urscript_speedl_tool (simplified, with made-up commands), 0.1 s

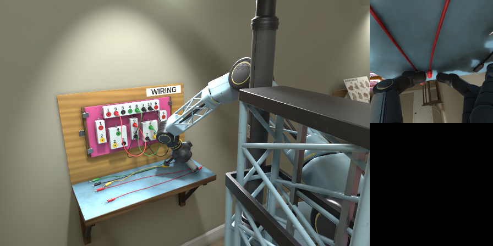R 33 592 1166, 44 82 37, -44 -16 88, 21, tips 0 -23 158, 30 125 156, 0 21 160, -30 125 157. Base. Camera 1342, 0 29 96, 100 1 0

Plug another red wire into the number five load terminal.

speedl(in_tool([0.000, 0.000, 0.000, 0.00, 0.00, 0.00]), a=5)
rq_move(219)
set_thumb([0.000, 0.000, 0.000])
set_index([0.000, 0.000, 0.000])
set_middle([0.000, 0.000, 0.000])
set_ring([0.000, 0.000, 0.000])
set_base([0.000, 0.000, 0.00])
